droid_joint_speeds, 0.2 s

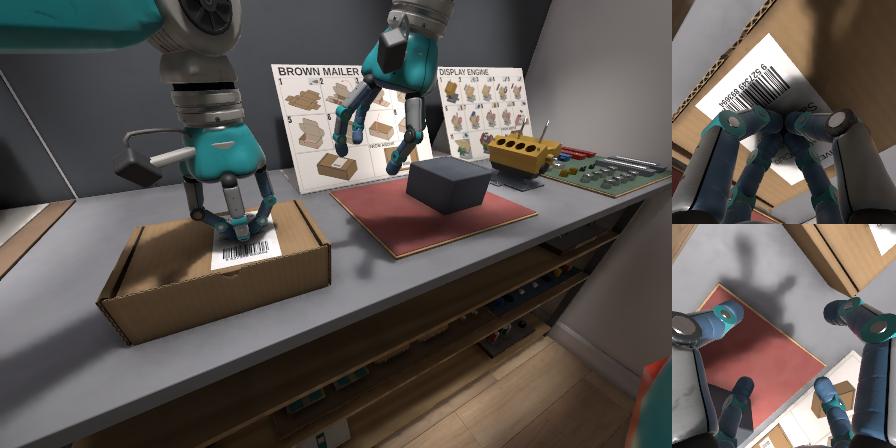R joints 77 86 -76 131 87 -67 76, 391 -287 160, 21 13 -97, 96 -21 18, 79, tips 0 -47 123, 46 0 123, 0 46 123, -46 0 124. L joints 81 -2 -64 59 72 -92 -28, 433 -107 79, -2 -1 -100, 19 98 -2, 8, tips 0 11 121, 10 0 121, 0 -11 121, -10 0 121. Torso joints 432. Base. Head -35 31. Camera 150 -52 247, 69 -49 -52, -58 -81 0

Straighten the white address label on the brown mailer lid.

[0.00, 0.00, 0.00, -0.01, 0.00, 0.00, -0.01, 0.37, 0.000, 0.000, 0.000, 0.000, 0.000, 0.000, 0.000, 0.000, 0.000, 0.000, 0.000, 0.000, -0.01, -0.02, -0.02, -0.04, -0.02, 0.02, -0.02, 1.00, 0.000, -0.041, -0.025, -0.058, 0.000, -0.035, 0.000, 0.059, -0.037, 0.060, 0.000, -0.038, 0.000, 0.000, 0.000, 0.00, 0.00, 0.00]
